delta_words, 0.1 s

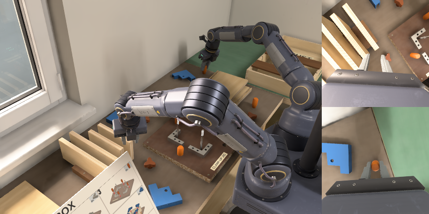R 252 878 1545, -15 97 19, 79 0 62, 24. L -107 778 833, -6 95 31, 98 -1 20, 33. Base. Camera 908, 0 60 80, 100 -1 0

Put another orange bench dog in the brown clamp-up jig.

R up 9 close 14 L left 47 up 2 near 13 tipnear 2 ccw 12 B500500500
